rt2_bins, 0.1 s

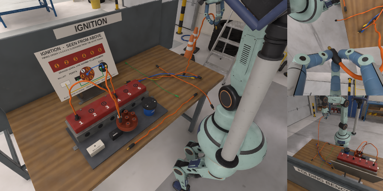R 219 -227 1332, -28 -6 -96, 54 -83 -10, 12, tips 0 -14 145, 12 8 147, -12 8 147. Base. Camera 4 670 1621, 43 -58 -69, -80 -60 1

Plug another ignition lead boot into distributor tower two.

0 131 137 128 128 128 128 255 128 128 128 128 128 128 128 128 128 128 128 128
